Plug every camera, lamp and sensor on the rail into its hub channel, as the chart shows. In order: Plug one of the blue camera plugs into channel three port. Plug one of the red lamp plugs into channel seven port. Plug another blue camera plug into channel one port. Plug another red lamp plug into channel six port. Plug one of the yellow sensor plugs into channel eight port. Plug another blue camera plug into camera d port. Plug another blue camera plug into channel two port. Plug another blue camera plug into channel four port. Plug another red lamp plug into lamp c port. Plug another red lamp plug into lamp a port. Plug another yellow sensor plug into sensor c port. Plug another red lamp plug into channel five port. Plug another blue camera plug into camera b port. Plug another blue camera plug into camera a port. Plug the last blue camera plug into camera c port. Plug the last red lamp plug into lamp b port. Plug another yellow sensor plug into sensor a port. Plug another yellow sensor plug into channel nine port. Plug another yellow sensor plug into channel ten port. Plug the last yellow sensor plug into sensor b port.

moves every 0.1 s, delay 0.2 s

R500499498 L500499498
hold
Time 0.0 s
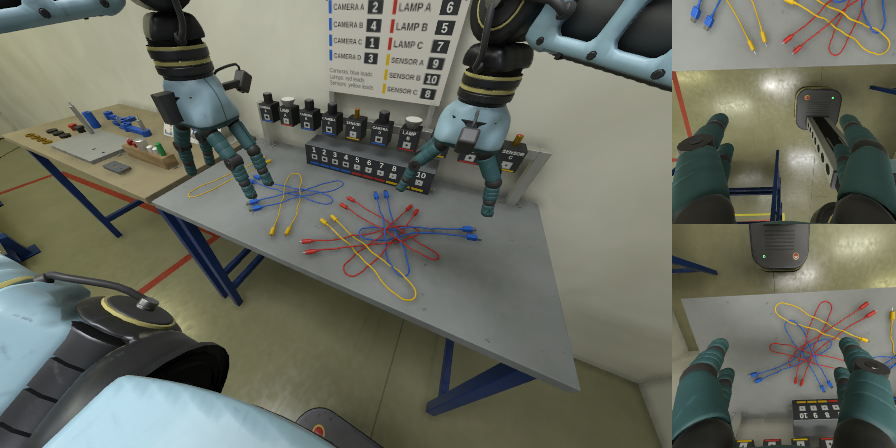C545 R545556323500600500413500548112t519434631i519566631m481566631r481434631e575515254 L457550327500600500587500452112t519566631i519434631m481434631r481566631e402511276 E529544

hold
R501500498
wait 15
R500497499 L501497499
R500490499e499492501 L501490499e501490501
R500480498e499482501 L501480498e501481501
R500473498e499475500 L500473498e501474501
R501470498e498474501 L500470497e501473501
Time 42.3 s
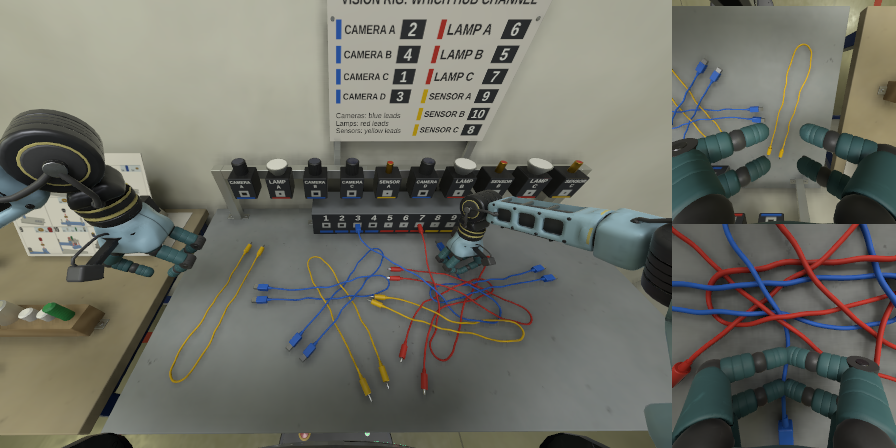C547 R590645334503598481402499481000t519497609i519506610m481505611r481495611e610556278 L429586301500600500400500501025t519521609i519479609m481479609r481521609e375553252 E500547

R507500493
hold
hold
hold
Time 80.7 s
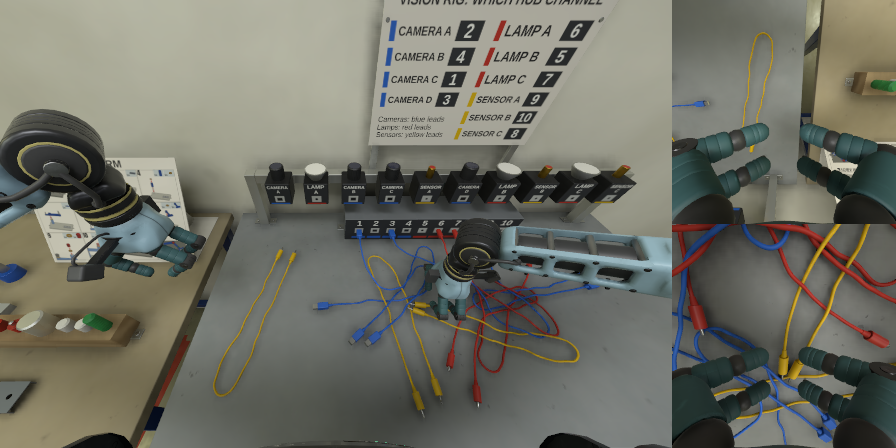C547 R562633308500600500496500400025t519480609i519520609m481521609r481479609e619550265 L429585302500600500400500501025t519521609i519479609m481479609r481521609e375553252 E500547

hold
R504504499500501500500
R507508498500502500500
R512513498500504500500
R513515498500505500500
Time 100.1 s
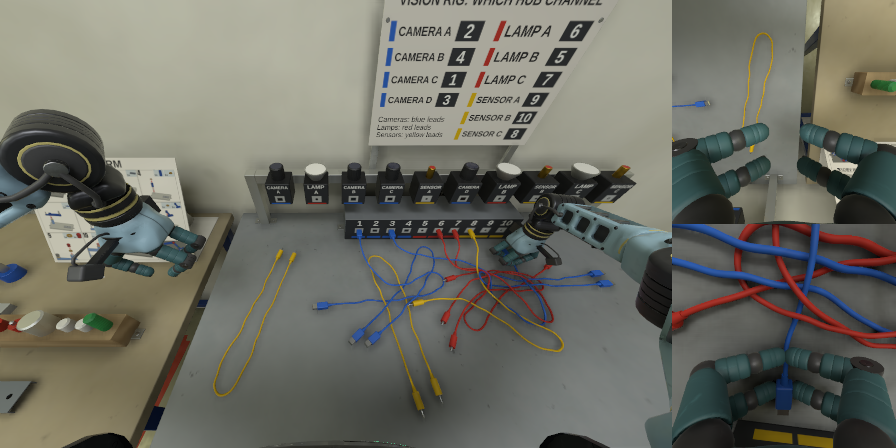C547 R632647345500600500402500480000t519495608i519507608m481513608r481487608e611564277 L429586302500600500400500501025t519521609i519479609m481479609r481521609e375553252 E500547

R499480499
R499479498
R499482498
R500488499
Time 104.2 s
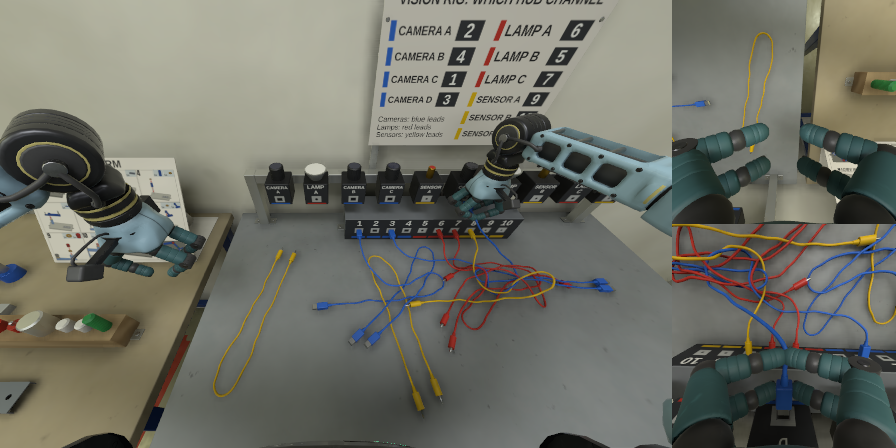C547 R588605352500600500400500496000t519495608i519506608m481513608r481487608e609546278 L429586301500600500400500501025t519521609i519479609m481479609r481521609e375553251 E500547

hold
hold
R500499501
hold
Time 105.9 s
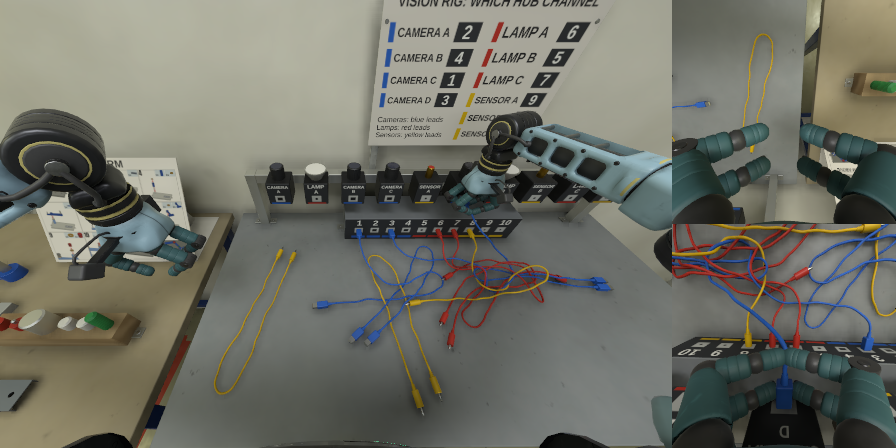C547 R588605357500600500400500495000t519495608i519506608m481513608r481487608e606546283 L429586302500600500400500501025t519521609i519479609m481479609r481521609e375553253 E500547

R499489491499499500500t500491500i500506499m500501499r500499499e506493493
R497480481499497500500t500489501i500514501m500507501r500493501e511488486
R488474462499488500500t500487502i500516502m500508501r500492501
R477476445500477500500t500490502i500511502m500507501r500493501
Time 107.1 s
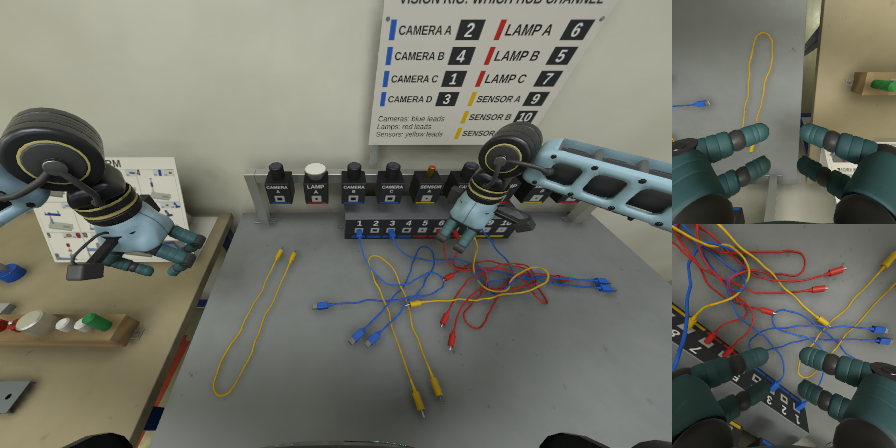C547 R563601324501600500439501421026t519479609i519521609m481521609r481479609e616543269 L429586302500600500400500501025t519521609i519479609m481479609r481521609e375553252 E500547

R455524458499452501500
R454527456499453501500
R455534456499454501500
R458541457499455501500
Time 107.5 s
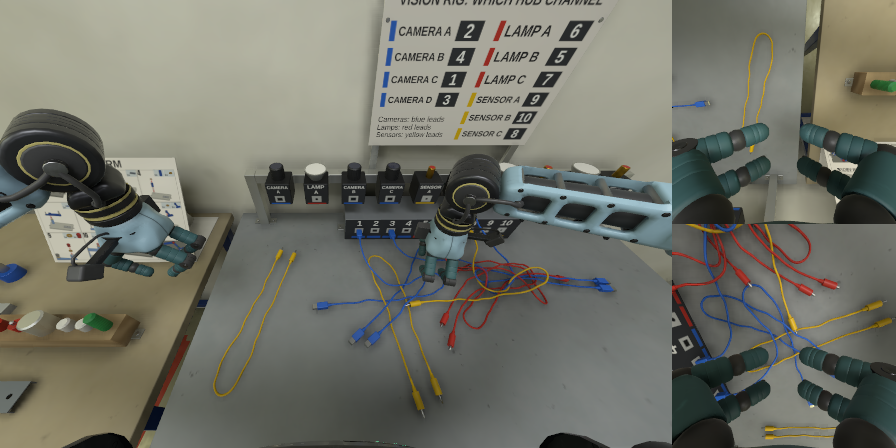C547 R547609311501600500493500400026t519479609i519521609m481521609r481479609e612544275 L429586302500600500400500501025t519521609i519479609m481479609r481521609e375553252 E500547

R463546462499460501500e473515528
R469547468499467501500e473517526
R480538478500479502500e480516517
R490528487500489502500
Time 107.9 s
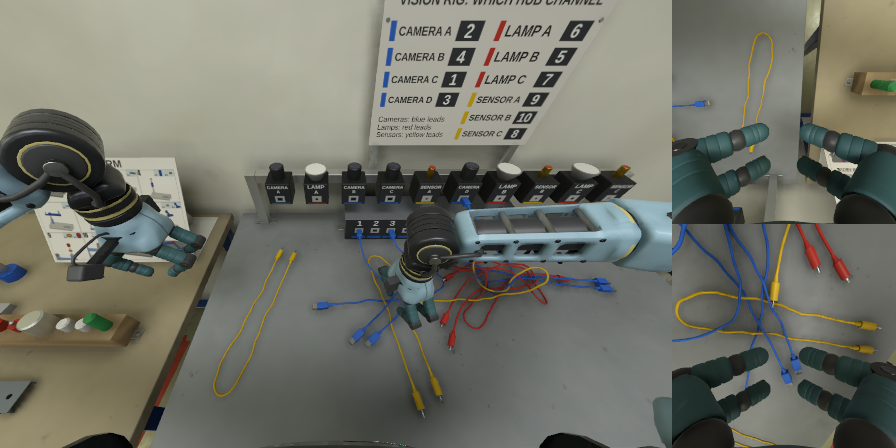C547 R533623297502600500544499410026t519479609i519521609m481521609r481479609e603549285 L429586302500600500400500501025t519521609i519479609m481479609r481521609e375553252 E500547

R497516494
R500508497500498501500
hold
hold
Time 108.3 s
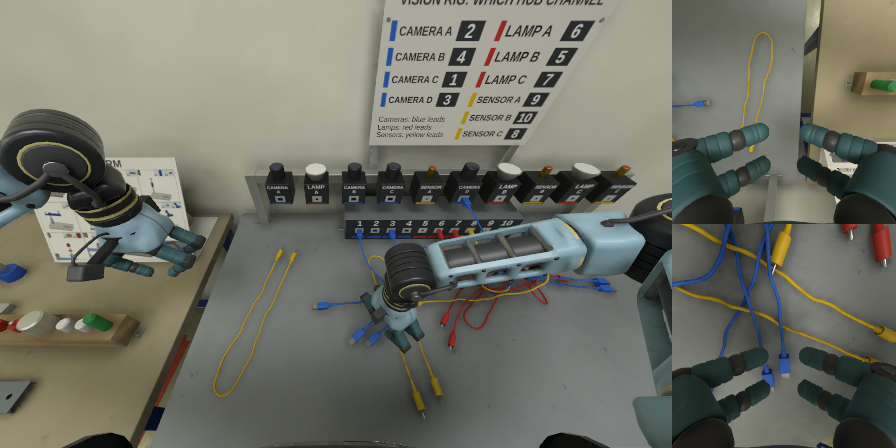C547 R529633293501600500556499417026t519479609i519521609m481521609r481479609e601553287 L429586302500600500400500501025t519521609i519479609m481479609r481521609e375553252 E500547

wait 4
R501500499
hold
hold
R500511499502498497500
R499522498504497495500
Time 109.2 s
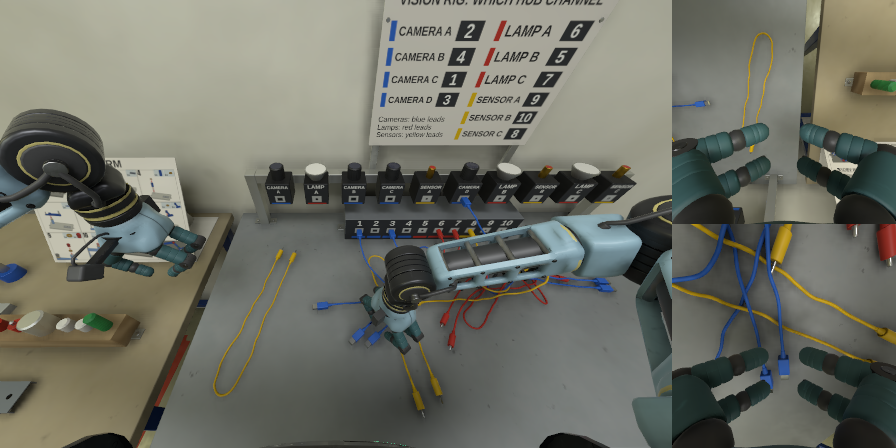C547 R529633293500600500557500418026t519479609i519521609m481521609r481479609e601553287 L429586302500600500400500501025t519521609i519479609m481479609r481521609e375553252 E500547

R499530498505496494500
R499531498504497496500
R500525499
R501517499
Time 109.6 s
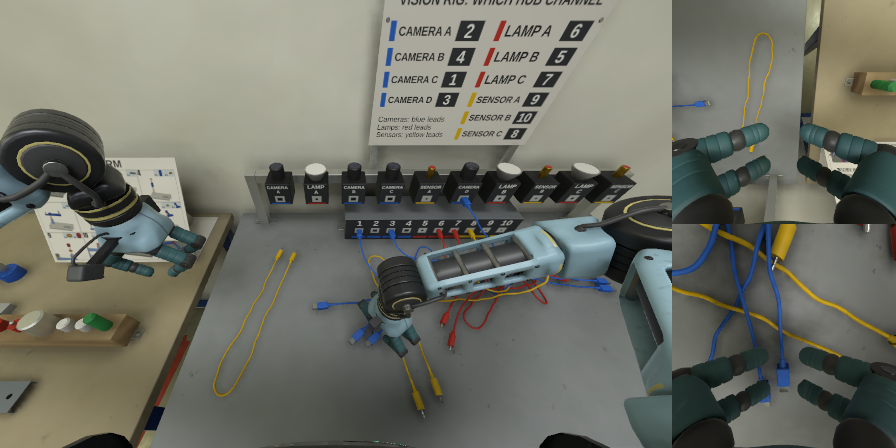C547 R529641293506600504559499420026t519479609i519521609m481521609r481479609e595557291 L429586302500600500400500501025t519521609i519479609m481479609r481521609e375553252 E500547

R501509499501500500500
R501504499
Rr500500501
hold
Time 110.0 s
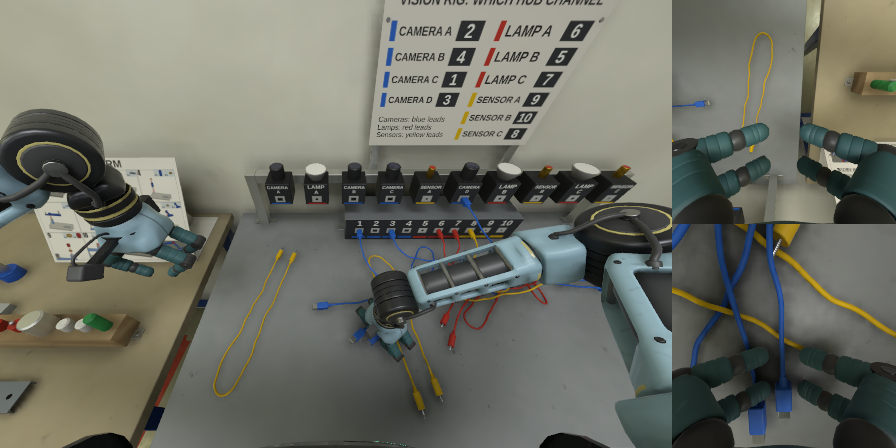C547 R529647293507600505560500420025t519479609i519521609m481520608r481479608e594560291 L429586302500600500400500501025t519521609i519479609m481479609r481521609e375553252 E500547

hold
Rt500505500i500495500m500496501r500504501
hold
Rt500505500m500496501r500504501
Rt500505500i500496501m500496501r500504501
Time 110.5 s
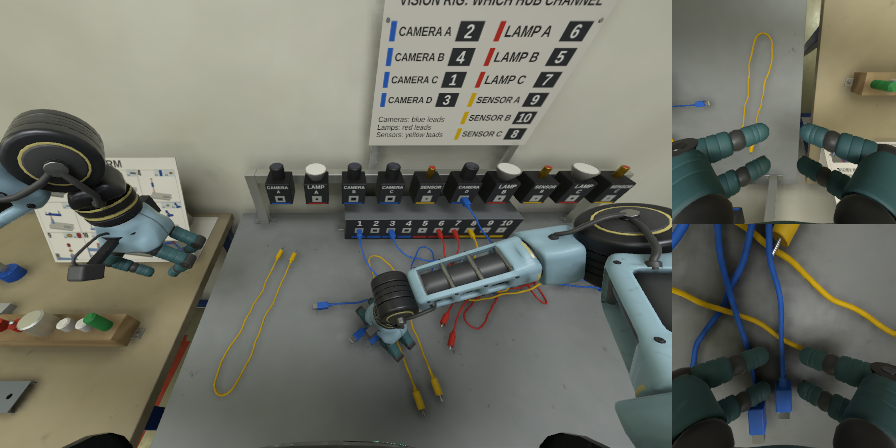C547 R529647293507600505560500420021t519481609i519519609m481519608r481481608e594560291 L429586302500600500400500501025t519521609i519479609m481479609r481521609e375553252 E500547

R501502499t500505500i500496501m500496501r500504501
Rt500505500i500496501m500496501r500504501
Rt500505500i500496501m500501501r500499501
Rt500505500i500495500
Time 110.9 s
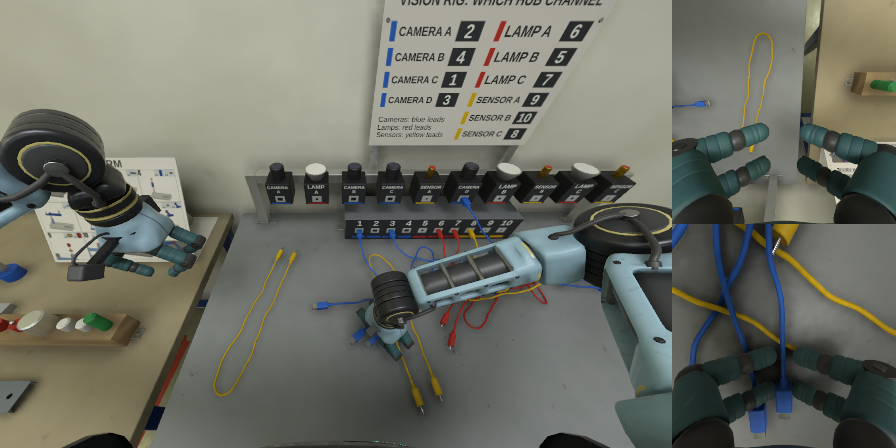C547 R529647293507600505560500420010t519488609i519514609m481514608r481485608e594560291 L429586302500600500400500501025t519521609i519479609m481479609r481521609e375553252 E500547

Rt500505500i500495500
Rt500505500i500495500
Rt500505500i500496501
Ri500501500
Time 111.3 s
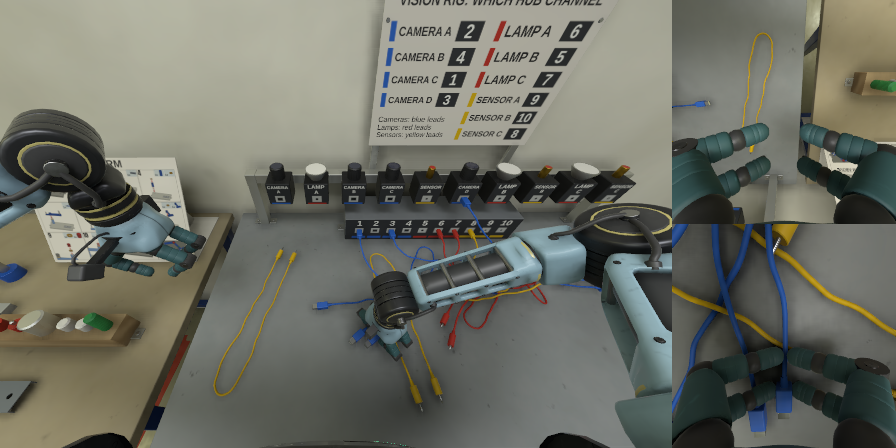C547 R529647293507600505560500420000t519493609i519510609m481515608r481485608e594560291 L429586302500600500400500501025t519521609i519479609m481479609r481521609e375553252 E500547

Rt500505495i500493495m500493496r500507496
Rt500509491i500485488m500485490r500515490
Rt500512488i500480483m500481485r500519485
hold
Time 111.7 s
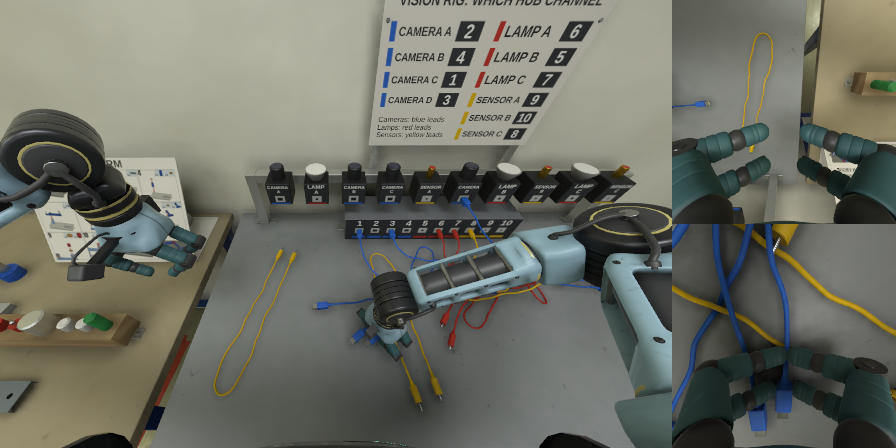C547 R529647293507600505560500420000t519496609i519510608m481514608r481486607e594560291 L429586302500600500400500501025t519521609i519479609m481479609r481521609e376553252 E500547

R501499499i500482485r500517486
R501496499
R501490499
R500483499e501488500
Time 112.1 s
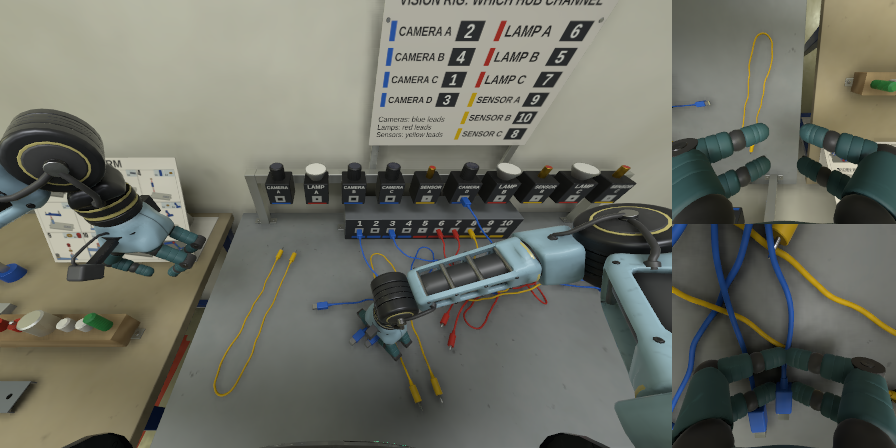C547 R529647293507600505560500420000t519496609i519508608m481512607r481487607e594560291 L429586302500600500400500501025t519521609i519479609m481479609r481521609e375553252 E500547

R500480499
R500481499
R501486499
hold
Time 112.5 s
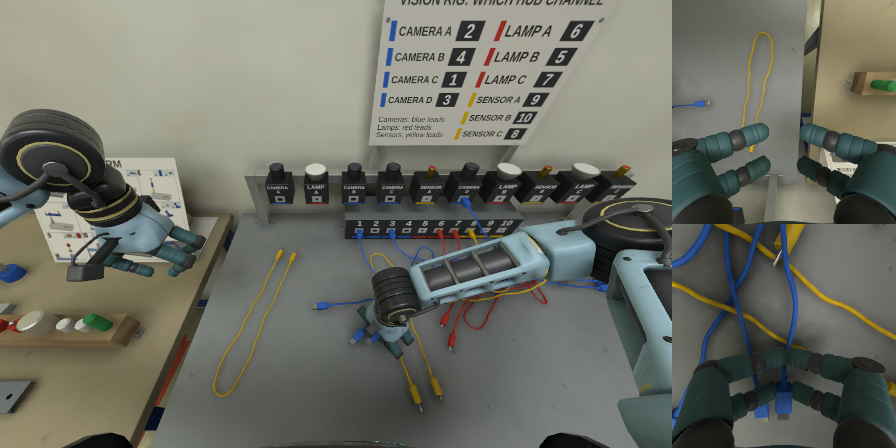C547 R529641293507600506560500420000t519496609i519508608m481512607r481487607e595556291 L429586302500600500400500501025t519521609i519479609m481479609r481521609e375553252 E500547

hold
hold
hold
R501496505500508500500
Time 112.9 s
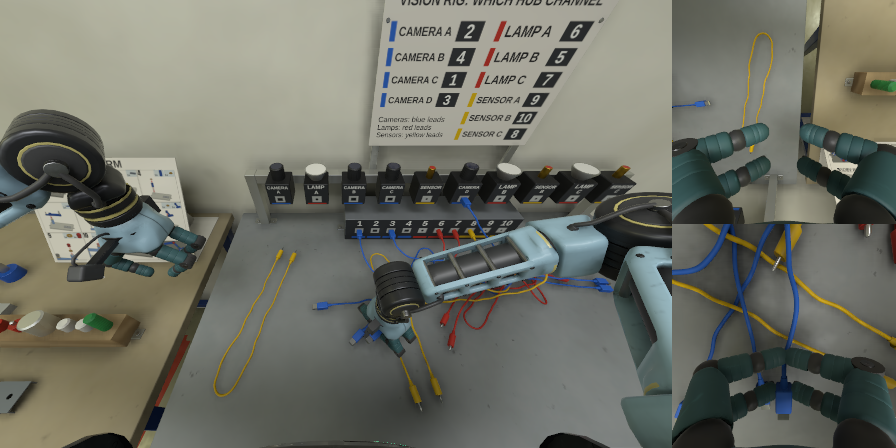C547 R529639293507600505560500420000t519496609i519508608m481512607r481487607e596555290 L429586302500600500400500501025t519521609i519479609m481479609r481521609e375553252 E500547

R501492512500517500500
R502487521499528501500
R502484527499536502500
R503484531500542503500
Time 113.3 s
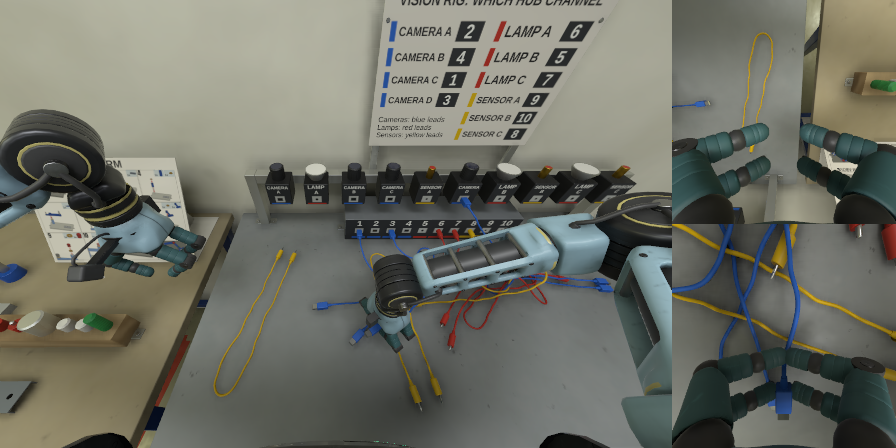C547 R529636297507600504545500411000t519496609i519508608m481512607r481487607e596555290 L429586302500600500400500501025t519521609i519479609m481479609r481521609e375553252 E500547

R503485532500544502500e501496499
R503490532500544502500e501498500
R503493533501544502500e498500501
R504497532502544503500e498502501
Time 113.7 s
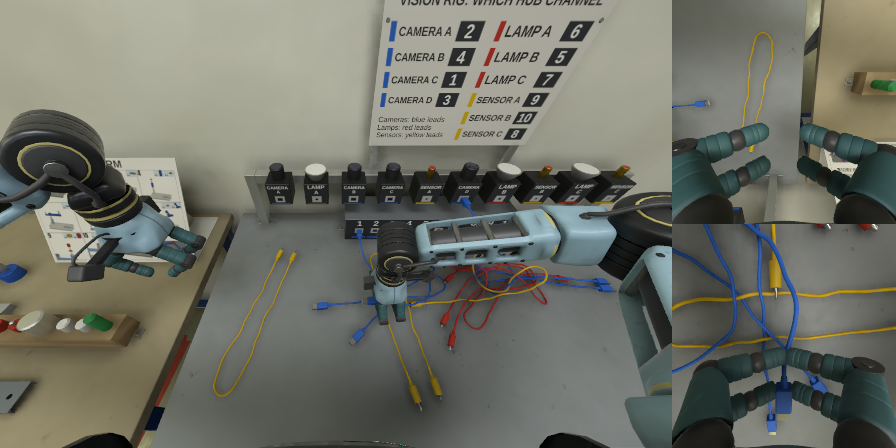C547 R530631308505600499494500400000t519496609i519508608m481512607r481487607e597554289 L429586302500600500400500501025t519521609i519479609m481479609r481521609e375553252 E500547

R503499532502544503500
R504500532502544502500
R503502532502544502500
R503505532503544501500
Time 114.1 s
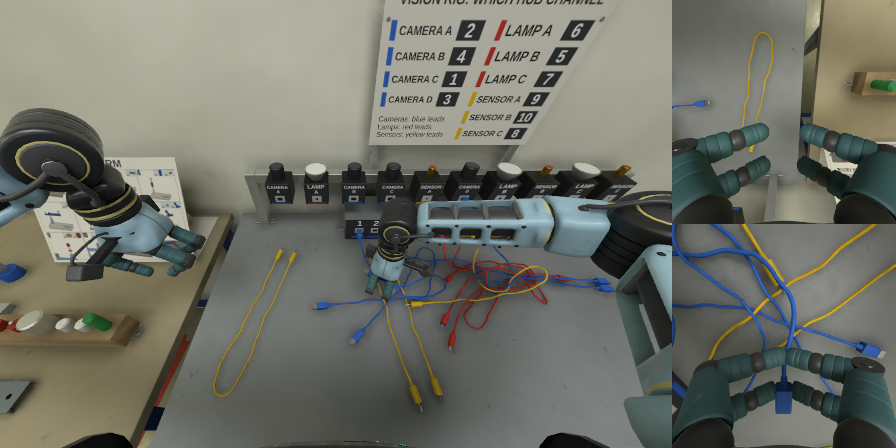C547 R531630320502600498442500418000t519496609i519508608m481512607r481487607e596554290 L429586302500600500400500501025t519521609i519479609m481479609r481521609e375553252 E500547

R503509532503544501500
R504512532503544501500
R503513532504543501500
R503514533504536501500
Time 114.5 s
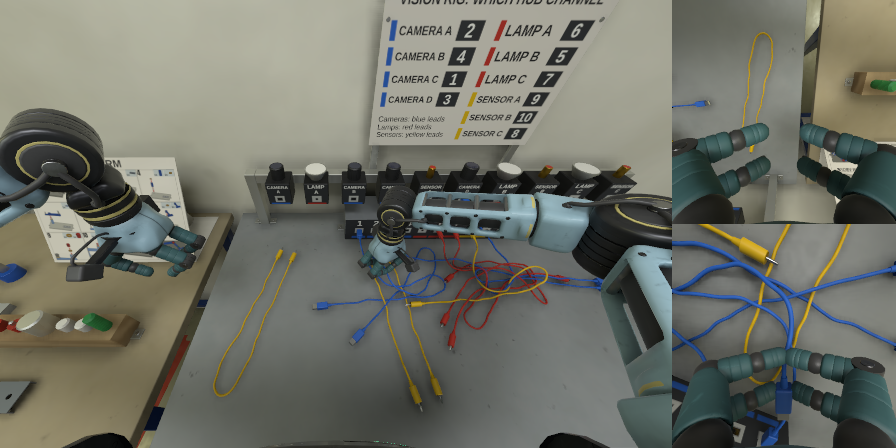C547 R532633332500600500408500461000t519496609i519508608m481512607r481487607e593557292 L429586301500600500400500501025t519521609i519479609m481479609r481521609e375553252 E500547

R502513533503526500500e482507508
R501510528502515500500e483505507
R500506520e487503505
R500503511
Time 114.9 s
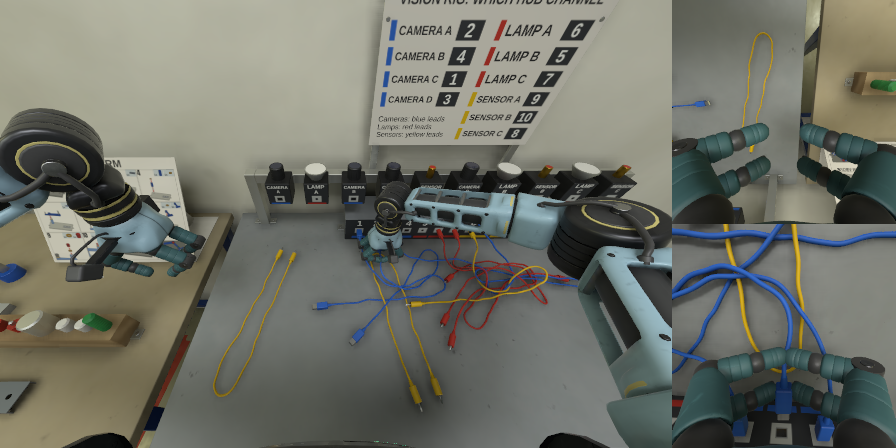C547 R532638344500600502400500497000t519496609i519508608m481512607r481487607e587560294 L429586301500600500400500501025t519521609i519479609m481479609r481521609e375553251 E500547

hold
R501500501
hold
hold
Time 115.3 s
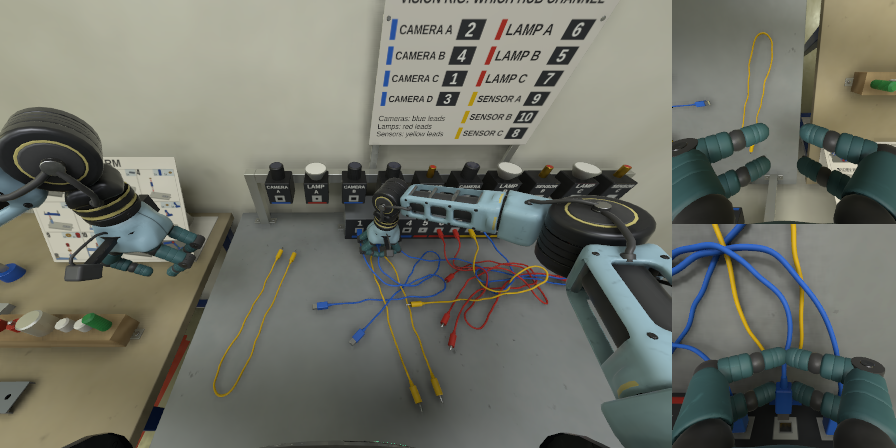C547 R532639347500600503400501498000t519496609i519508608m481512607r481487607e585560295 L429586301500600500400500501025t519521609i519479609m481479609r481521609e375553251 E500547

hold
R499499504
R499499509
R499499510
R499499509
R500499508
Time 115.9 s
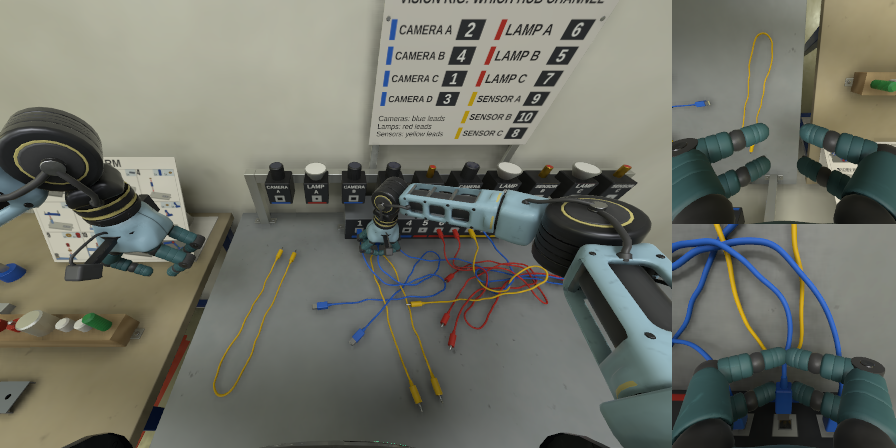C547 R532639349500600503400501498000t519496609i519508608m481512607r481487607e583561296 L429586301500600500400500501025t519521609i519479609m481479609r481521609e375553252 E500547

R501499507
R501499504
hold
R501499502
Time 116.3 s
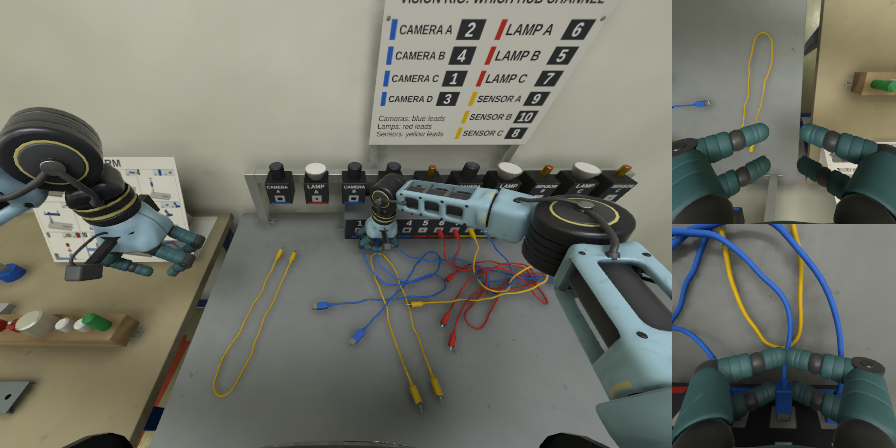C547 R532639352500600503400501498000t519496609i519508608m481512607r481487607e581561297 L429586301500600500400500501025t519521609i519479609m481479609r481521609e375553252 E500547

hold
hold
R501498504
R501498506
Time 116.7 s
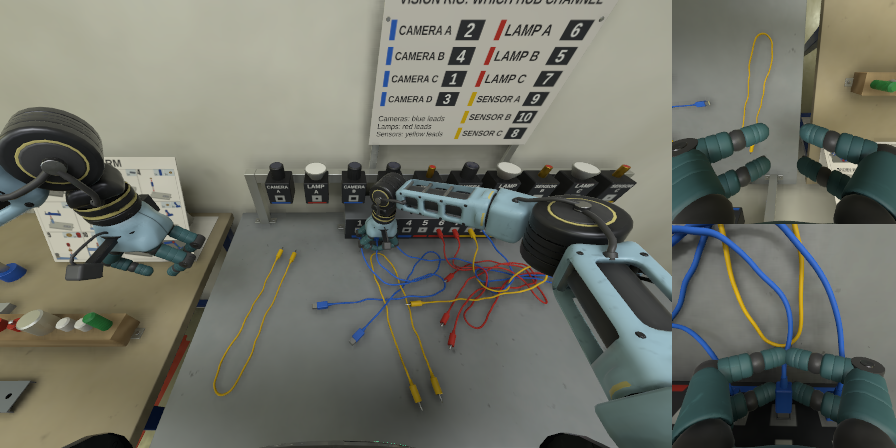C547 R532638353500600503400500498000t519496609i519508608m481512607r481487607e581561297 L429586302500600500400500501025t519521609i519479609m481479609r481521609e375553252 E500547

R501498509
R501498511
R501498510
R501499508
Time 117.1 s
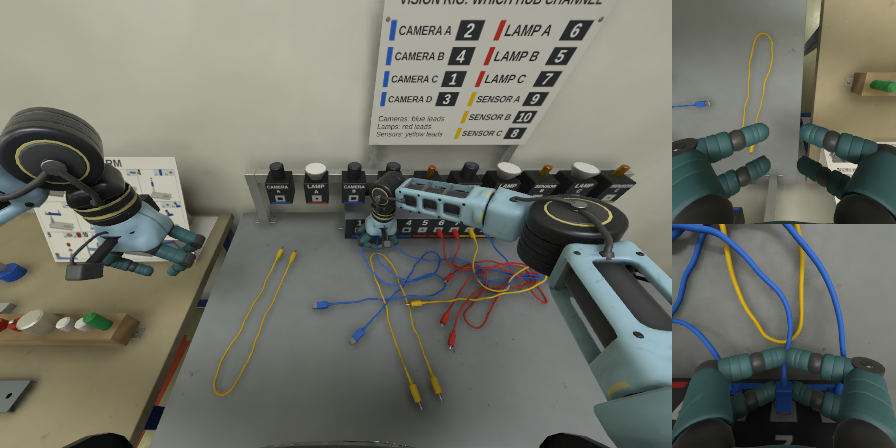C547 R532638355500600503400501498000t519496609i519508608m481512607r481487607e580562298 L429586302500600500400500501025t519521609i519479609m481479609r481521609e376553253 E500547

hold
hold
R501500502m500483487
R501498498t500507492i500487489m500487490r500514490
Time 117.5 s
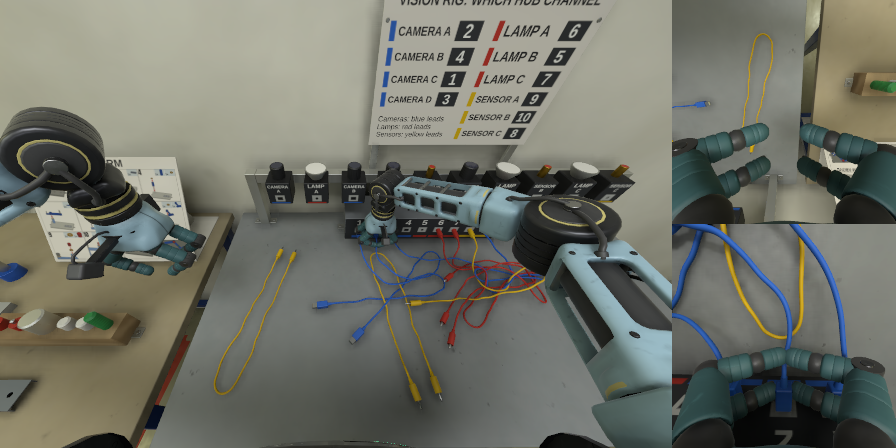C547 R532638356501600504400501498000t519496609i519508608m481512607r481487607e579562299 L429586302500600500400500501025t519521609i519479609m481479609r481521609e376553253 E500547

R502488492t500496497i500499497m500497497r500504497
R503474486499501500500t500488500i500511501m500506501r500495501
R509454479500503500500t500488500i500514502m500508501r500493501
R517438475500506500500t500487502i500513503m500507501r500492501
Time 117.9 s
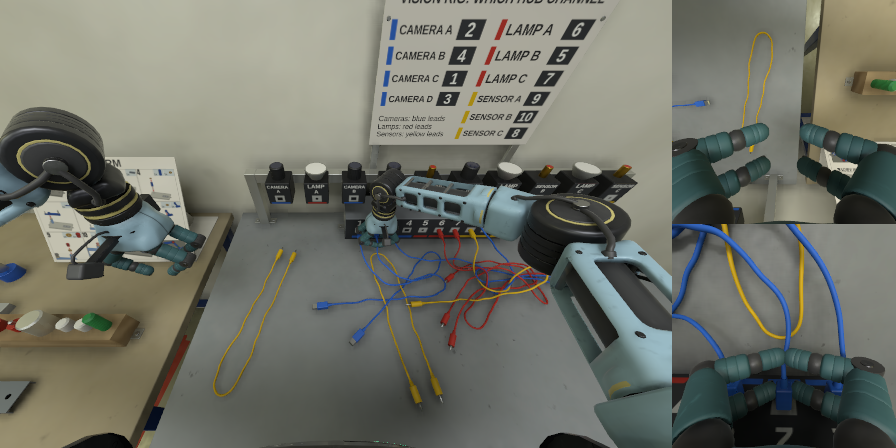C547 R532635353501600503400501498002t519491607i519509606m481514608r481486608e582559296 L429586301500600499400500501025t519521609i519479609m481479609r481521609e376553251 E500547

R525431478500509500500t500493501i500507501m500504501r500495501
R531431484499511500500i500502501r500498501
R539437486498514500500
R548446485498517500500
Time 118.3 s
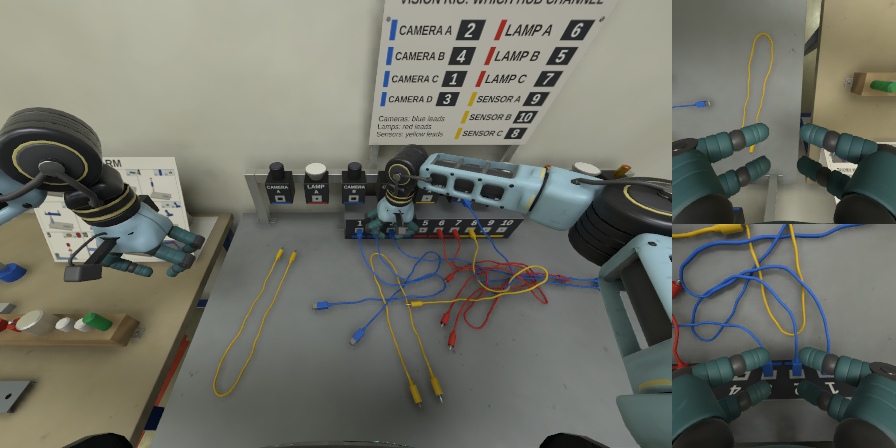C547 R539612346501600505400500508025t519479609i519521609m481520609r481479609e594549291 L429586301500600500400500501025t519521609i519479609m481479609r481521609e375553252 E500547

R560463480498521500500e538486468
R569480477498524500500e541494462
R574492475498526500500
R576498475498527500500
